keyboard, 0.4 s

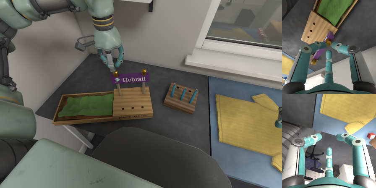R 397 309 126, 0 100 0, 87 0 -49, 44, tips 0 -30 147, 26 15 147, -26 15 147. L -111 322 393, 0 100 0, -93 0 37, 17, tips 0 16 146, 14 -8 146, -14 -8 146. Base. Head 19 52. Camera 559, 0 79 61, 100 0 0

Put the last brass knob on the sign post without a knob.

L> x13 thumb 0 -5 0 index -4 2 0 middle 4 2 0
